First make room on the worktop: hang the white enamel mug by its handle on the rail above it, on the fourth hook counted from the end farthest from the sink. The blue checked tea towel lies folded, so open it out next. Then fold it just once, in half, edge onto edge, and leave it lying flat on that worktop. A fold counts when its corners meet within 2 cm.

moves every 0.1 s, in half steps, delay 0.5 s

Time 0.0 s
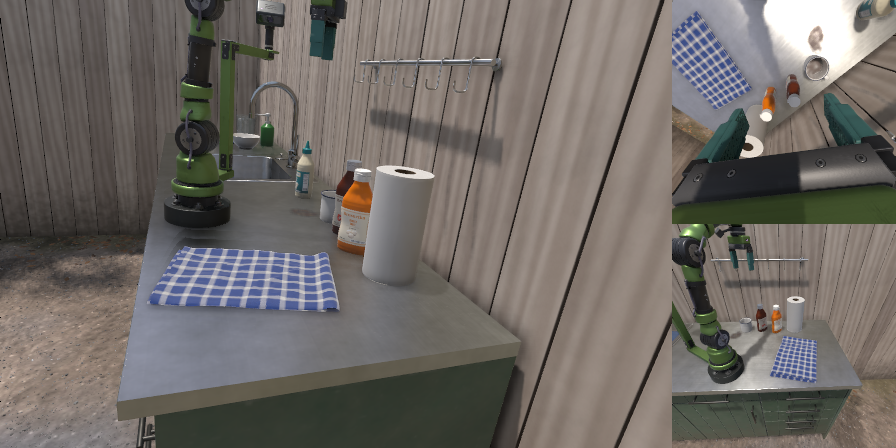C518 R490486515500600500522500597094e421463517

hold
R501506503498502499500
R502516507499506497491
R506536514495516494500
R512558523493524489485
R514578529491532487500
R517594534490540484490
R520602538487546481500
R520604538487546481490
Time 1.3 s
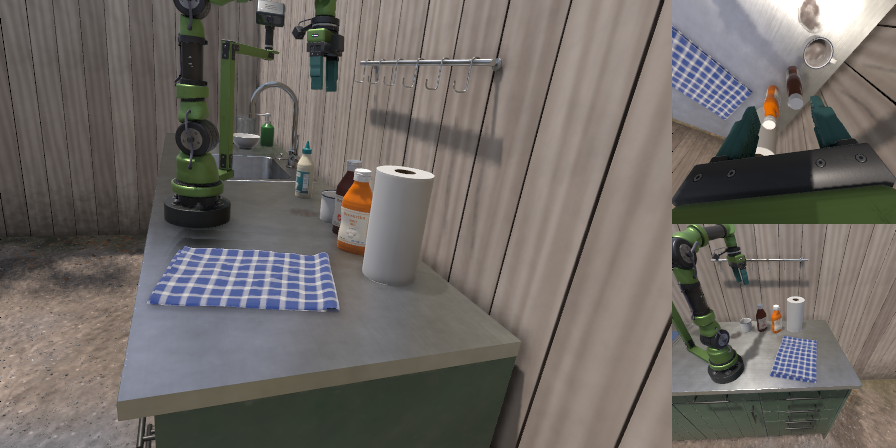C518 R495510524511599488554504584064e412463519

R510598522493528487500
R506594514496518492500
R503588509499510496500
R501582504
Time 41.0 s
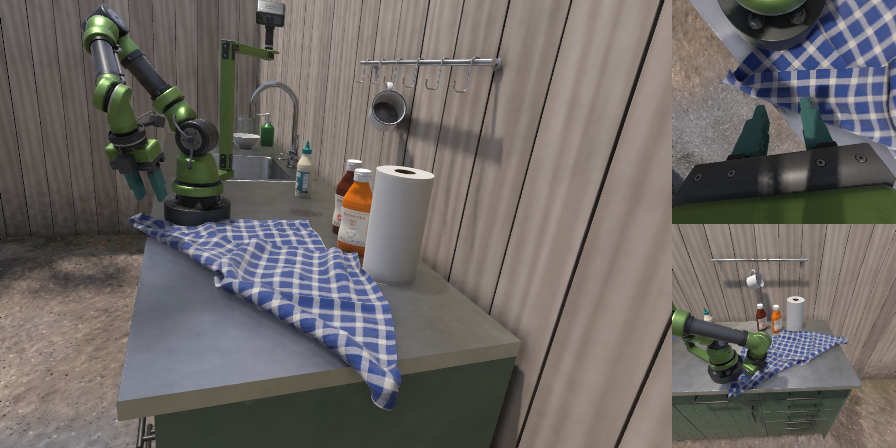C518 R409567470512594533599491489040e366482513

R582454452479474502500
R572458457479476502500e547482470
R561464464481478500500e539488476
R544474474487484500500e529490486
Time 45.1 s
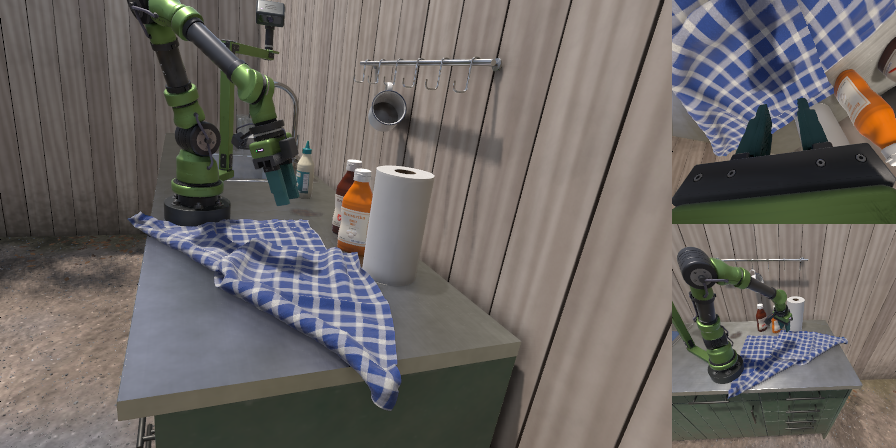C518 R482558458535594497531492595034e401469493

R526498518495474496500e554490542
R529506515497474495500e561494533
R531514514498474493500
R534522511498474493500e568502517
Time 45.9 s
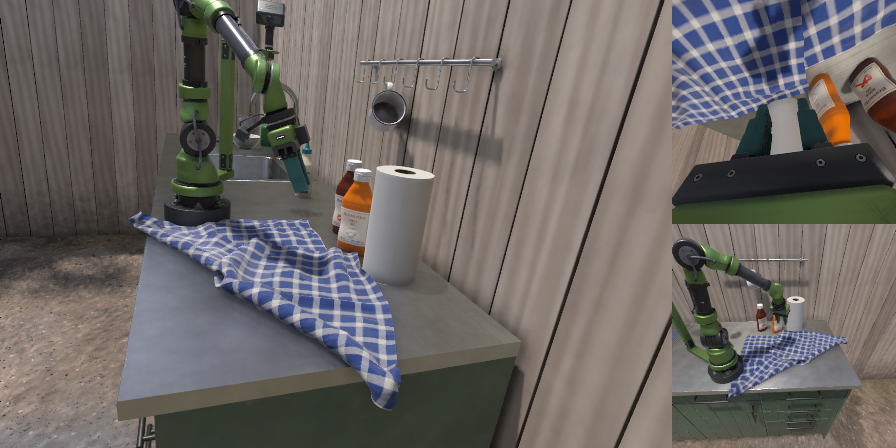C518 R490555465540592503499498600034e420463512

R523532493501488490500e544514480
R519530493499492491500e536514480
R514524494499494491500e525510480
R510518495500494492500
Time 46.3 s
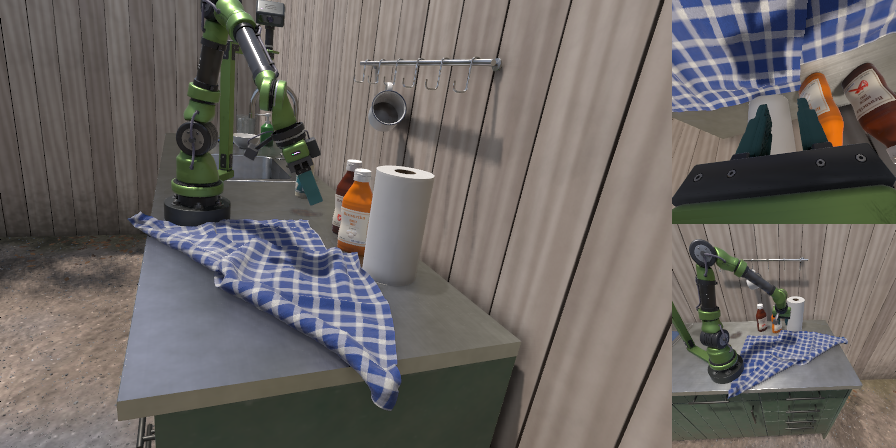C518 R498562465546588510482498598034e435465511

R508510496
R503504497
hold
hold
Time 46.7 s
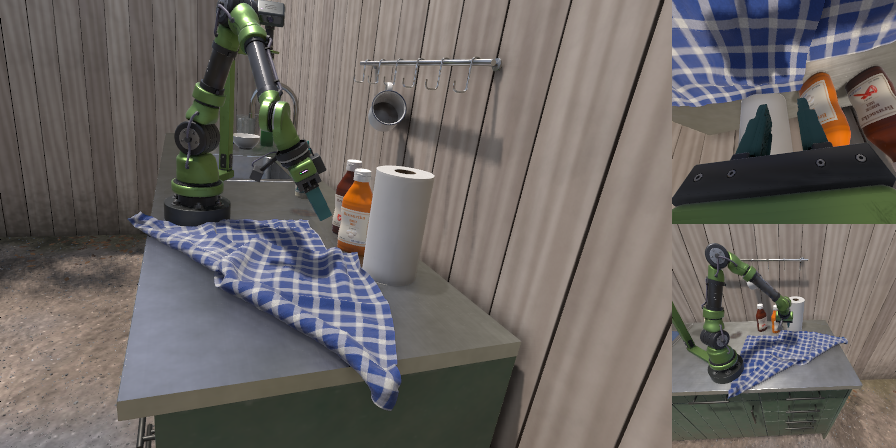C518 R502568464551585513475500597034e443468507

R502502501
R508506502
R515514507
R529528509
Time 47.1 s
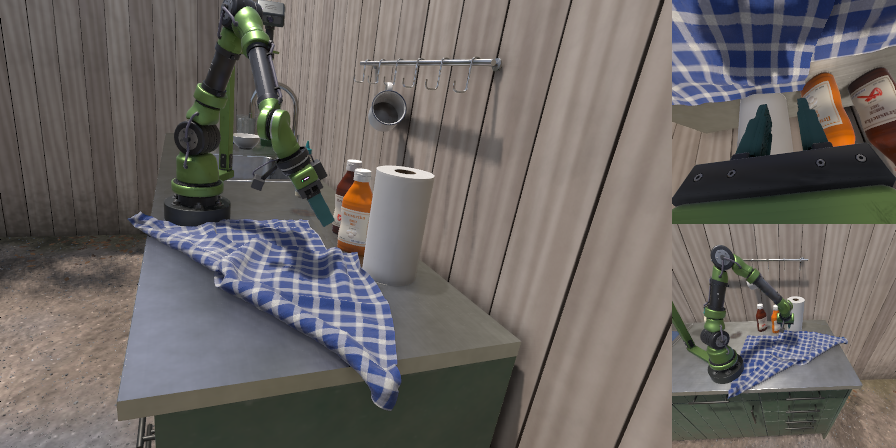C518 R503570463552584514474500597034e444469505

R543540511
R552546514
R554548515
R548552515
R540552512
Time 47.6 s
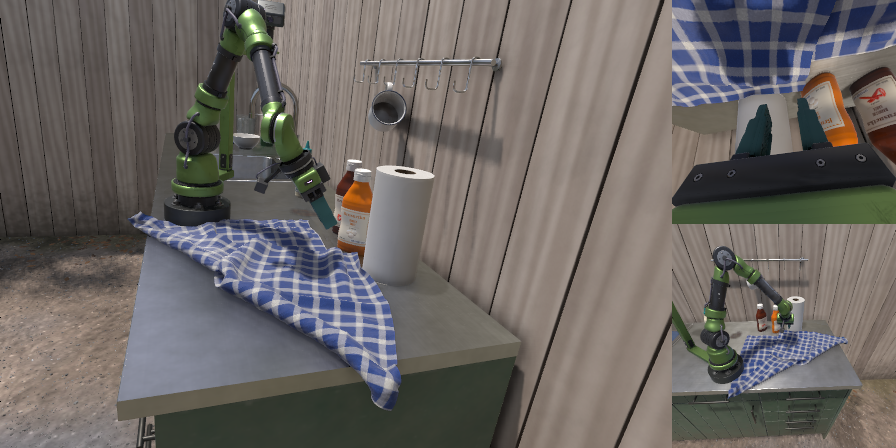C518 R506573464552584514474500597034e448471505

R525544508
R510536503
R502526501
R500520500
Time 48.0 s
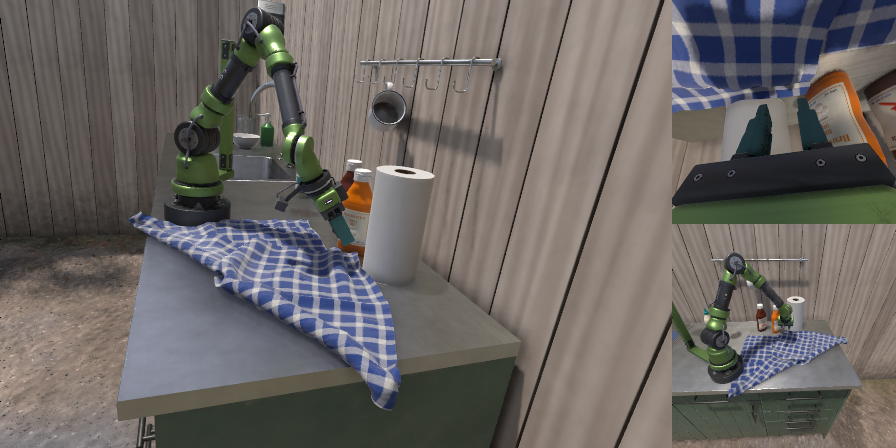C518 R518584467552584515474500596034e460478503

R500512500
R497508501500500500497
R499508502500500500494
hold
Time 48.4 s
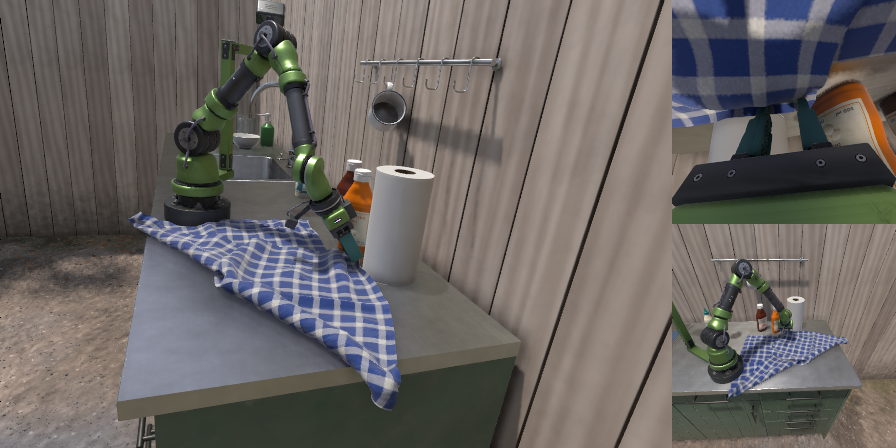C518 R521592468552584514474500597034e465482501

R498508499499500502494
hold
R497508501499500502494
hold
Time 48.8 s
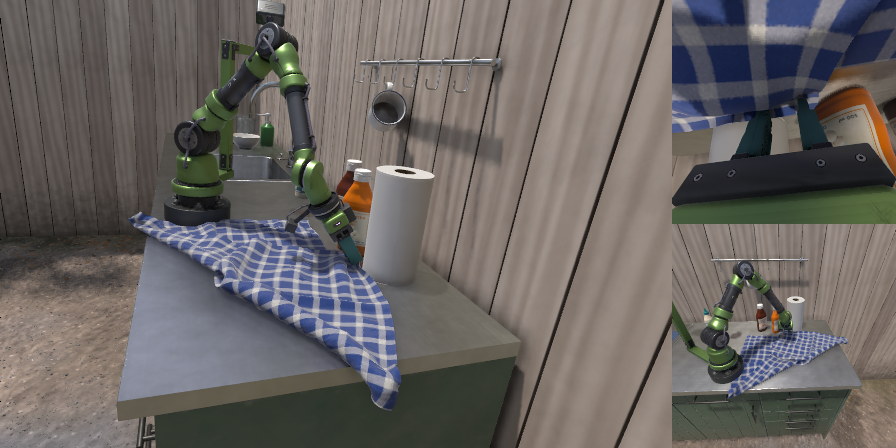C518 R521593468553583514474500597028e466483500

R497508501499500502494
hold
R498508499499500502497
hold
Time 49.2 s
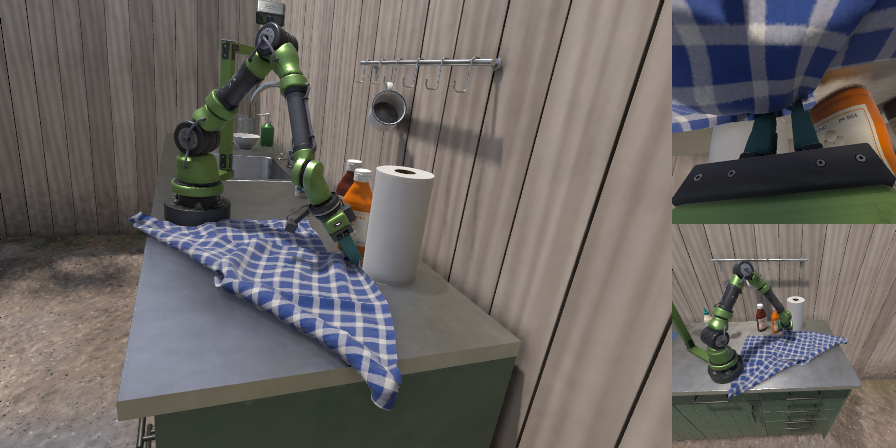C518 R521593468553584514474500597017e466483500

R497508501500500500497
hold
R497508501
hold
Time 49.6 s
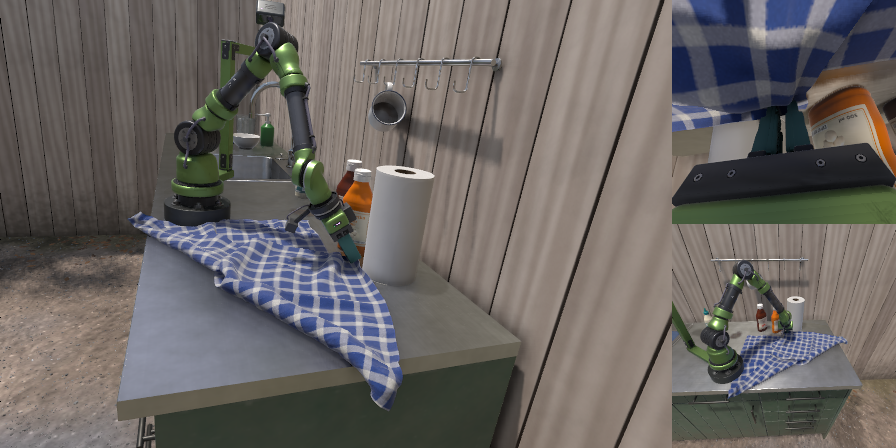C518 R521593468553584514474500597007e466483500

R497508501499500502497
hold
hold
R492496500499498502504
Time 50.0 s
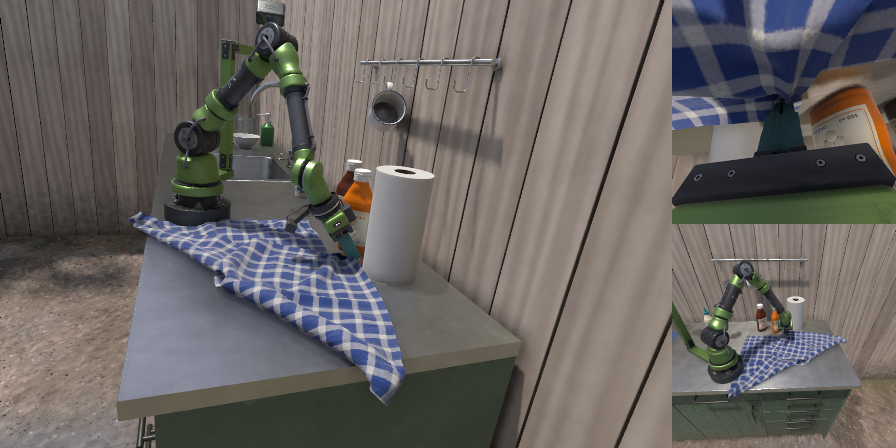C518 R521593468554583514474500597002e466483500

R482482497
R473460492
R464442487501502503500
R464434481500504506500
R468434475498504512500
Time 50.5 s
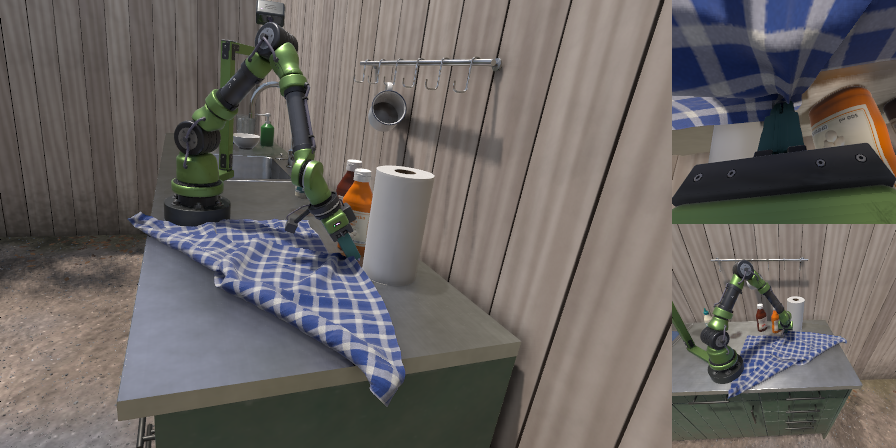C518 R521592468553584514474500597002e465482500

R476434470497508522500e475480532
R482438463496514532500
R487440454496518541500
R487440448494520546500
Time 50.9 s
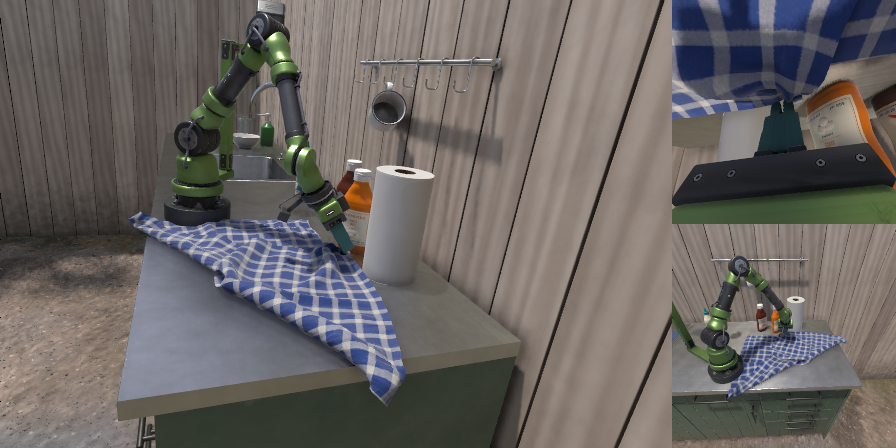C518 R515583466552584514475500597002e456475503

R482442442493522544500
R475446438495524536500
R467452431498526527500
R458456424499528518500e526524470
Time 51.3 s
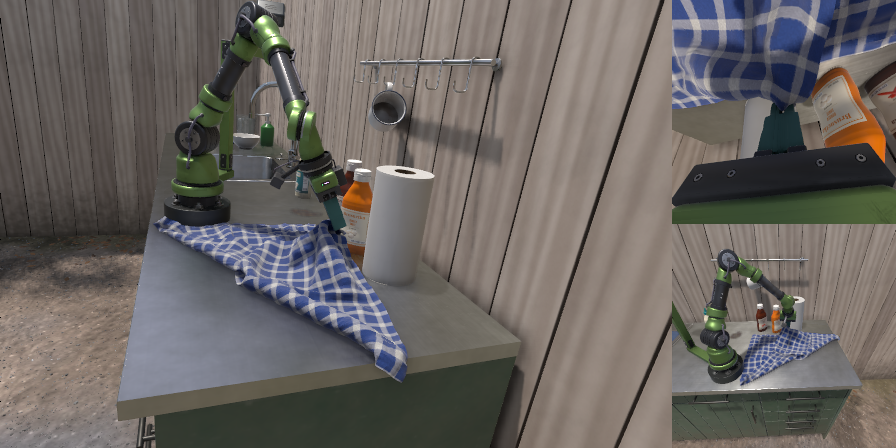C518 R510569459536593508482498598002e454473509

R451460420498530512500
R446464416500530506500
R444466411499530502500
R442470411498530499500
